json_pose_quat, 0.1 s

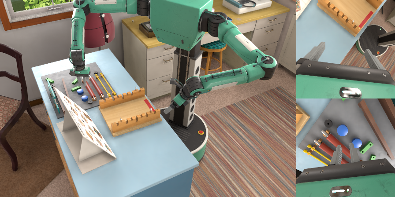R 573 -392 116, 0 1 -100, 44 -90 -1, 22. L 562 244 237, -2 -53 -85, -100 4 1, 110. Base. Camera 1602 760 1267, -64 -41 -65, -54 84 0
{"right": {"position": [0.573, -0.392, 0.116], "rotation": [0.003, -0.975, -0.223, 0.000], "gripper": 0.022}, "left": {"position": [0.562, 0.244, 0.237], "rotation": [0.199, 0.668, -0.692, 0.188], "gripper": 0.110}, "base": [0.000, 0.000, 0.000]}

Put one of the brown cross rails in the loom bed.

{"right": {"position": [0.586, -0.433, 0.114], "rotation": [0.000, -0.952, -0.306, -0.003]}}
